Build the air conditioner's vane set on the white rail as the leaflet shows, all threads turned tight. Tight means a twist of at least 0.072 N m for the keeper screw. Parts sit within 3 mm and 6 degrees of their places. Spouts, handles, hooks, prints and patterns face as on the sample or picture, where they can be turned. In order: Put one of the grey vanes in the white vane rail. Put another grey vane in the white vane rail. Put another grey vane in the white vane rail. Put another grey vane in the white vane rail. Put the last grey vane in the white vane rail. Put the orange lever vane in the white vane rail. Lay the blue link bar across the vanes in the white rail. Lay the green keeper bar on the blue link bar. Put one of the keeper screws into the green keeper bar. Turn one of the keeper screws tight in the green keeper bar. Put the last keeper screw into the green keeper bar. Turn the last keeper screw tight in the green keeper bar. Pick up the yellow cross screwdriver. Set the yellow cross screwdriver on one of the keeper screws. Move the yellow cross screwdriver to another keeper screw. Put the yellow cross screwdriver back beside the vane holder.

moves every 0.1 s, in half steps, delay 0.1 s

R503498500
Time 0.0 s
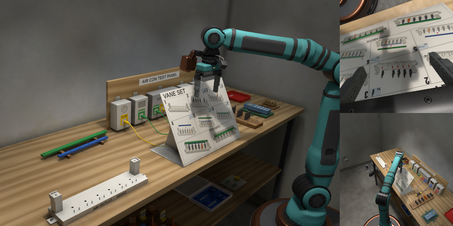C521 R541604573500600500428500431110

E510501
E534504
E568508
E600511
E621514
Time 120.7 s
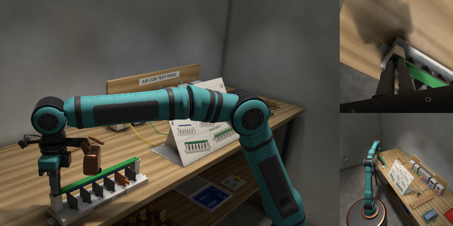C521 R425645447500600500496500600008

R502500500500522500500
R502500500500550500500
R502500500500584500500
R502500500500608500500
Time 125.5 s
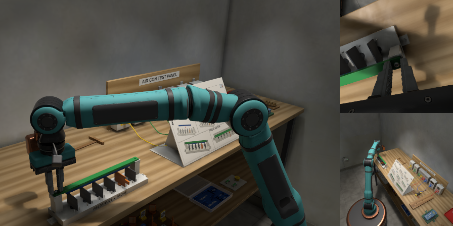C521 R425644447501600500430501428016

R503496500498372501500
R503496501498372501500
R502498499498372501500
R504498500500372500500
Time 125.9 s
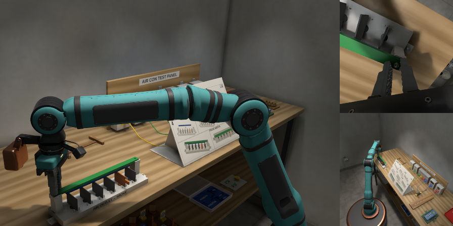C521 R425644447500600500504500400016

R504498501500372500500
R504496501500374500500
R502496501497374501500
R503496500499372501500
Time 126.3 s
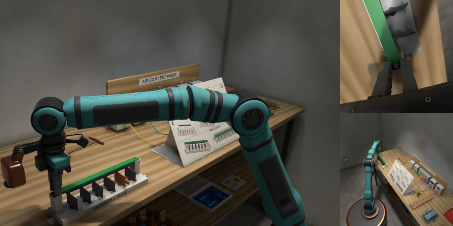C521 R425645447500600500574500433016

R502498499498372501500
R502498499500372500500
R502498500500372500500
R502498500500372500500
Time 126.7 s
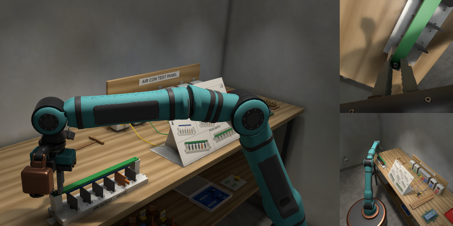C521 R425645447500600500600500507016

R504496501500372500500
R502496501500374500500
R503498499500374500500
R503498500500374500500
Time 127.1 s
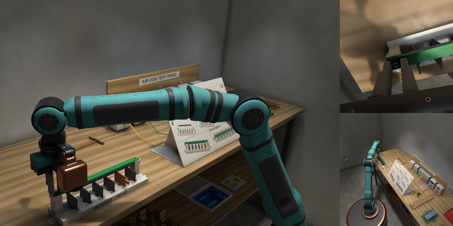C521 R425645447500600500564500577016

R503498501500388500500
R502496499500410500484
R502496500500458500500
R504496500500510500500
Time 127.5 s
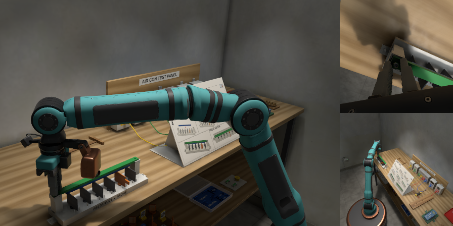C521 R425645447500600499504501600009

R504496500502564500500
R504496500502600500500
R504496499500620500500
R504496501500626500500
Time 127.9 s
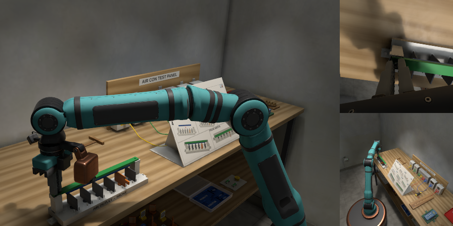C521 R425645447500600500543500590008

R503496501500628500500
R503496500500628500500
R504496501500628500500
R504496502500628500500
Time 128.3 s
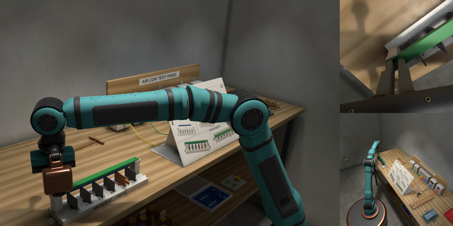C521 R424645447500600500595500532008

R504496501500628500500
R504496500500628500500
R504496501500628500500
R504496500500628500500
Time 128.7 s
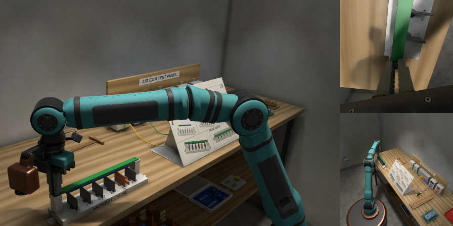C521 R424645447500600500589500454008

R506496501502628499500
R506496500501628499500
R504496501503628499500
R506496500502628501500
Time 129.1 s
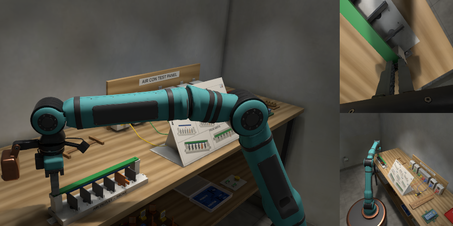C521 R424645447500600499528499404008

R506496501502628500500
R506496500500626500500
R506496501500626498500
R506496499501628497500
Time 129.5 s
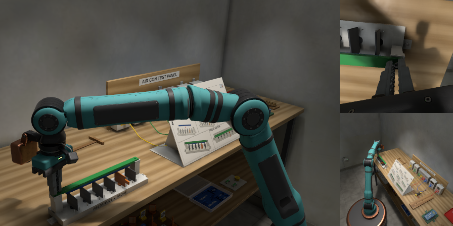C521 R424645447499600500451499413008

R504496499500628497500
R506496500501628499500
R506496499501628498500
R504496500501628498500
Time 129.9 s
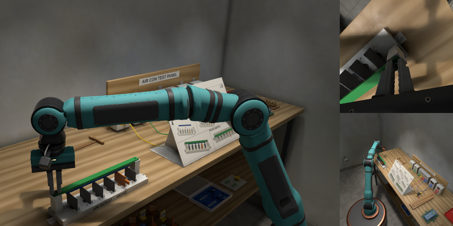C521 R424645447500600500403500475008

R504496499500628498500
R504496500500628500500
R504496499500628500500
R504496500500616500500
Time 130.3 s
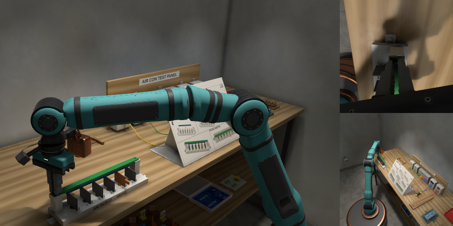C521 R424645447500600500415500553008

R504496499499596498500
R504496498499568499500
R503496499498538499500
hold
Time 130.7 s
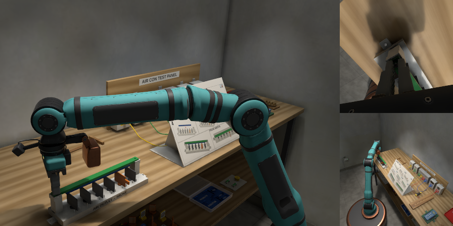C521 R425645447500600500456500590008

R504496500
hold
hold
R504496500500476500510
R504496500500450500508
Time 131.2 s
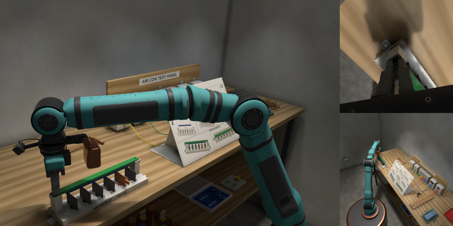C521 R425645447500600500459500591008

R504496500500414500500
R503498499500392500500
R500498500500378500500
R502496499500374500500
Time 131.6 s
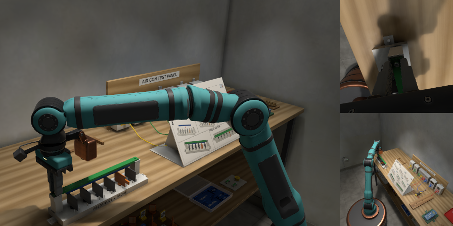C521 R425645447501600500418501557016

R503496501500372500500
R504496501501372502500
R504498500500372502500
R504496500500372502500
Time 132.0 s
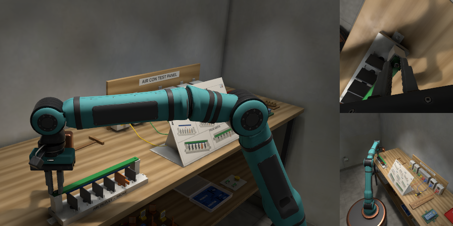C521 R425645447501600500402501480016

R502496499500372500500
R502496501499372502500
R503498500499372502500
R503496500498372501500
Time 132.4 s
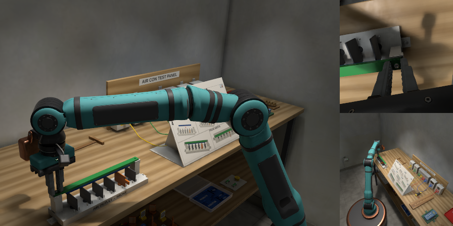C521 R425645447500600500446500416016

R502496499500372500500
R502496499500372500500
R502498500500372500500
R504496501498374500500
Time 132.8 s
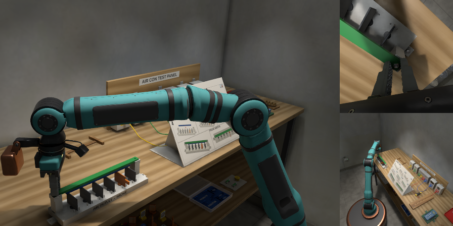C521 R425645447500600500524500403016

R504496501498374499500
R503496499497372501500
R503496500499372501500
R503496500500372500500
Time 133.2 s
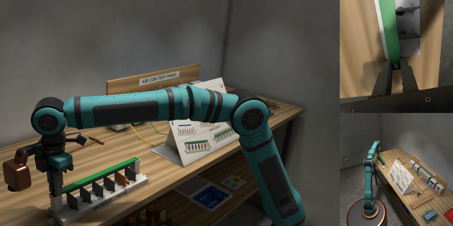C521 R425645447500600500586500449016

R503496501500372500500
R502498500500372500500
R502498500500372500500
R502496500500372500500
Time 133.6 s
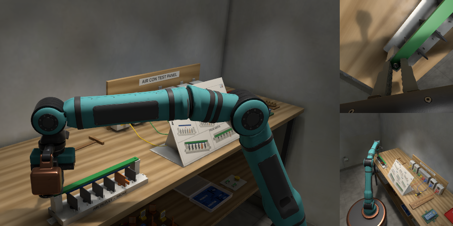C521 R425645447500600500596500527016

R503496499500374500500
R503496499500374500500
R503496500500374500500
R503496501500388500500
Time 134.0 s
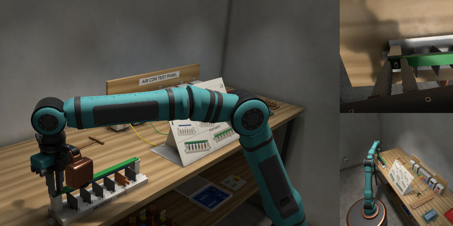C521 R425645447500600500548500588016

R502498499500410500484
R502498500500458500500
R502498500500510500500
R502498500500564500500
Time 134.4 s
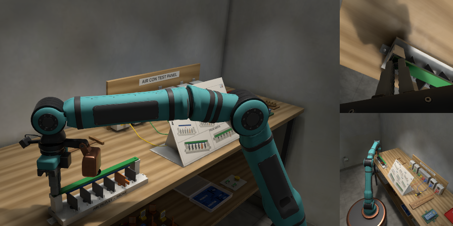C521 R425645447500600500503500600008

R504498500500600500500
R504498499500620500500
R503498501500626500500
R503498501500628500500
